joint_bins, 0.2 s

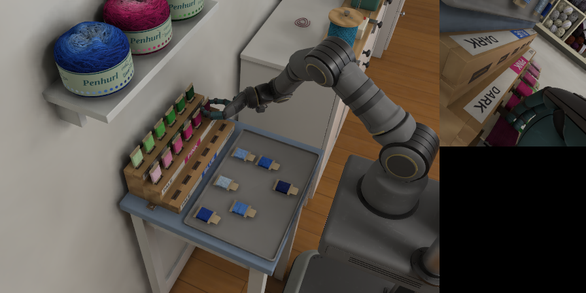R joints 10 52 -23 100 -63 -84 -48, 598 -92 95, 98 1 -18, -1 100 0, 33, tips 13 16 104, 18 61 105, 4 62 105. Torso joints 541. Base. Camera 184 726 922, 28 -61 -74, -91 -42 0

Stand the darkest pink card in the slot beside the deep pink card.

127 125 127 132 127 131 131 115 128 126 128 128 130 128 128 129 128 128 128 128 128
